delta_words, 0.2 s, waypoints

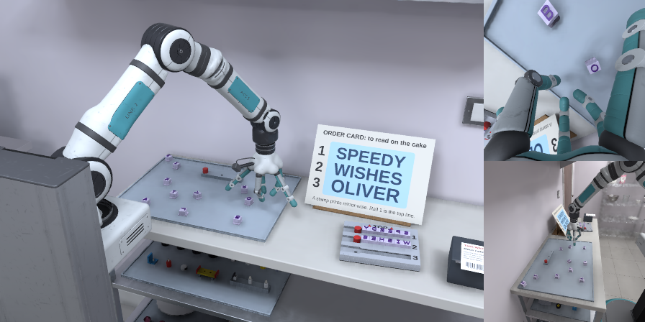R 59 798 1357, 0 100 0, 45 0 89, 32, tips 0 -24 146, 112 -36 130, 14 19 146, -14 19 146, -109 -35 132. Base. Camera 860, -1 45 89, 100 2 0

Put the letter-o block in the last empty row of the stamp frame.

R left 33 away 26 cw 3 close 1t500501499i500500499m500500500r500500500l496499496 B500500500
